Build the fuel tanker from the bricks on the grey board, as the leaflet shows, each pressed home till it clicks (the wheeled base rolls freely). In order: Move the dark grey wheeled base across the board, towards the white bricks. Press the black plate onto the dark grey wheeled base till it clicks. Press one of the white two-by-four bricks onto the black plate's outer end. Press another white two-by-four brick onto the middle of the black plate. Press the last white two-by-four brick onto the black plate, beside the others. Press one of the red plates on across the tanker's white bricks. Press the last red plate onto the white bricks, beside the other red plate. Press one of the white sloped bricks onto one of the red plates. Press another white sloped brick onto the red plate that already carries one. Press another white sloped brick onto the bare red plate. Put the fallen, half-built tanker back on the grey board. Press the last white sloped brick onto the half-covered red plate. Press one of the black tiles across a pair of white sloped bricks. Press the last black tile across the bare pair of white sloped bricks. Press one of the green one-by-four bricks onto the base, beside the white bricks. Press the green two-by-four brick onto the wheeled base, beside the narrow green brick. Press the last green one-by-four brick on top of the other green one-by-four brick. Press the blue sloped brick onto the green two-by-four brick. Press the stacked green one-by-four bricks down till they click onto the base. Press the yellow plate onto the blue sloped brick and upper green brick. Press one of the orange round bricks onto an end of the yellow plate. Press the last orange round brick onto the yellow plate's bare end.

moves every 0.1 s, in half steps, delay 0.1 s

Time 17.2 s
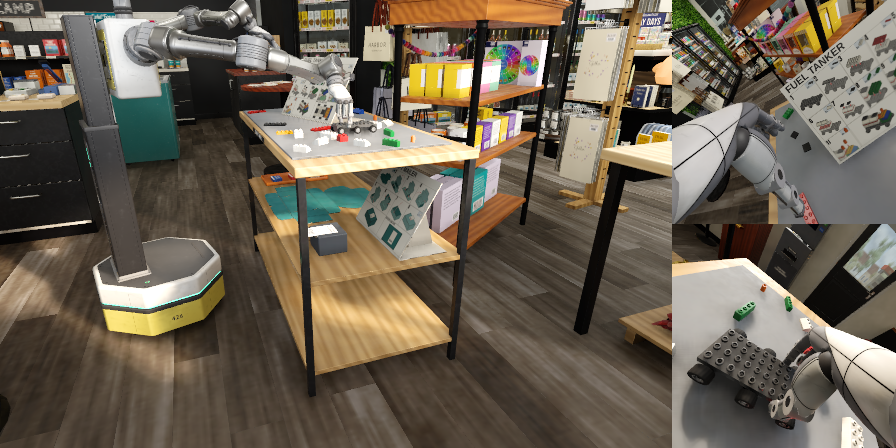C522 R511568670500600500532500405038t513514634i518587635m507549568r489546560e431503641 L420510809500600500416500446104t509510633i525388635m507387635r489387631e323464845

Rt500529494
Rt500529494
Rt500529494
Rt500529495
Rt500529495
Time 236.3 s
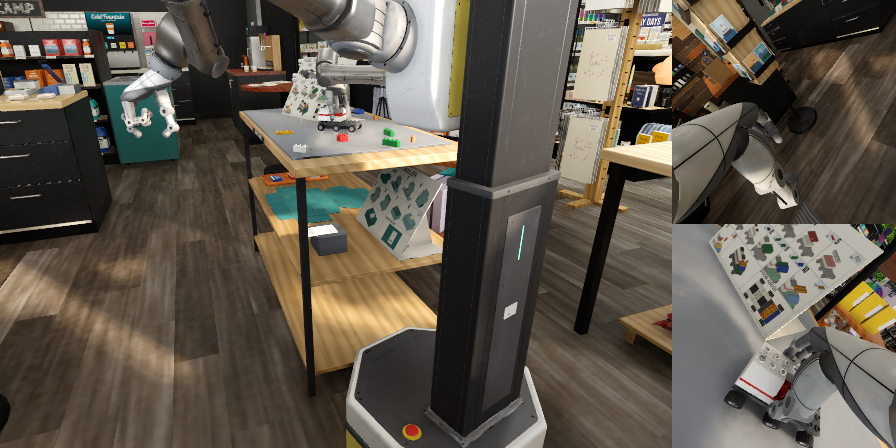C522 R501563690500600500536500593057t512512634i525586635m507586634r489587631e575521633 L397544497500600500599500489033t514483624i516416625m507453580r489456571e453462415

Rt500499500i500501500m500501500r500501500 L510502528500504500500
R503498499 L514504543500506500500
Ri500501500m500501500r500501500 L519506558500508500500
Rt500500499i500501500m500501500r500501500 L525508574500508500500
Rt500497500i500503500m500503500r500503500 L527510588500508500500
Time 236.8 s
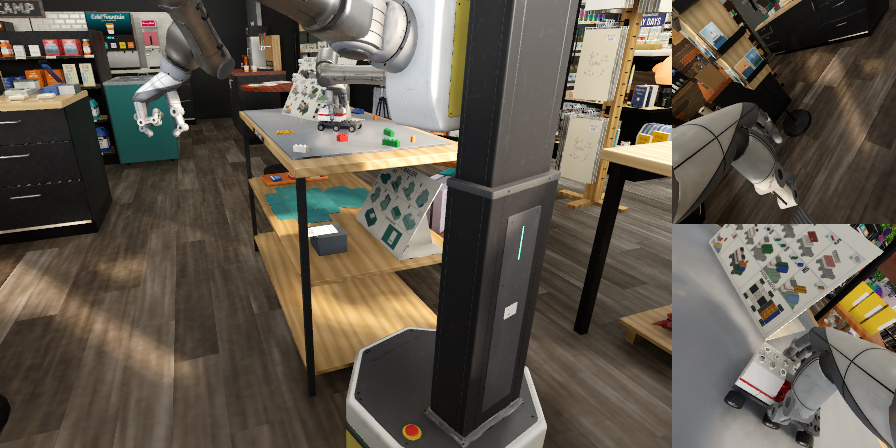C522 R501563690500600500536500593062t512510634i525588635m507588635r489588631e575521633 L400546508500600500599500484033t514483624i516416625m507453580r489456571e447462420

Rt499494500i500507500m500507500r500507500 L532512603502510501500
R503496499t499493500i500509500m500510500r500510500 L537514614502510501500
Rt499494500i500509500m500510501r500510500 L539514618500508500500
Rt500497500m500506501r500506500 L538514619500508500500e439514623
Rm499502500r500502500 L543514618502508501500
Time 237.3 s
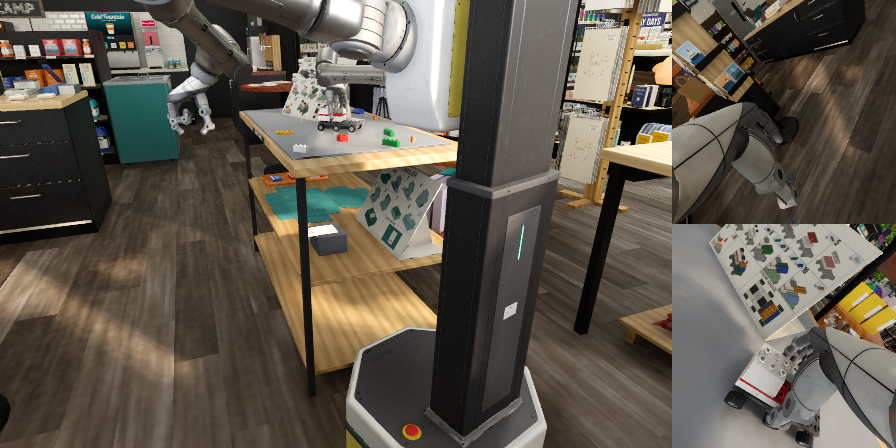C522 R501563690500600500536500593078t511503634i525597636m507598635r489598631e575520633 L408549534500600500597500477033t514483624i516416625m507453580r489456571e430466444

L554514613502508501500
L568514603500508500500
R504494498 L581516595500508500500e478518623
R504482498 L591514587502510501500e490516626
R504468498 L599514578502510501500e496518618
